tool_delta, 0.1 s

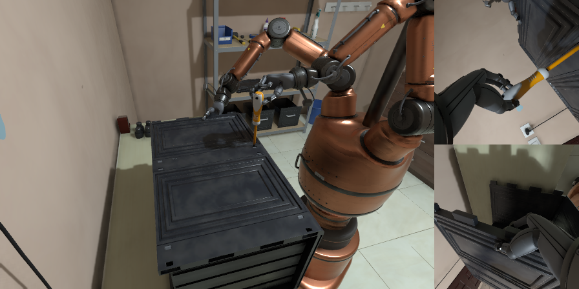R -51 486 826, -51 0 -86, -1 100 0, 13, tips 12 21 104, 17 47 105, 5 47 105, -11 48 103. L 125 292 630, -64 34 -68, 74 6 -67, 23, tips 12 -20 105, 20 -55 105, 5 -56 105, -8 -36 47. Camera 788, 0 59 81, 100 -1 0

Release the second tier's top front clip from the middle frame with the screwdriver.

R502500499500500500487t505543475i500474486m499488494r501494497 L500500500500500500485t504474491i498514495m500513494r500500500
